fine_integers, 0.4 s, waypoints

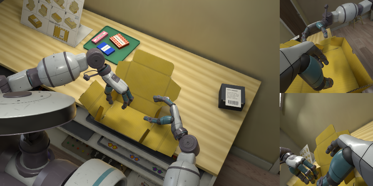R 653 -64 957, -6 98 -18, 98 10 16, 90, tips 21 3 154, 30 113 155, 6 113 154. L 623 109 915, -14 -7 -99, -19 98 -4, 47, tips 21 -24 153, 30 -92 155, 6 -92 154. Base. Camera -182 -436 2206, 55 29 -78, 50 -87 3
65317,-6357,95669,-11913,-15086,-11833,9018,2123,264,15351,2971,11327,15465,559,11318,15419,62347,10911,91494,2740,-29787,785,4747,2122,-2400,15341,3010,-9186,15454,583,-9189,15449,0,0,0

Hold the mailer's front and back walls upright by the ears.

65231,-5862,94332,-12400,-13204,-12226,9016,2138,229,15349,2965,11271,15455,558,11335,15421,62887,9333,85041,2739,-28416,1279,4710,2139,-2395,15338,3007,-9189,15452,586,-9191,15445,-9,2,0
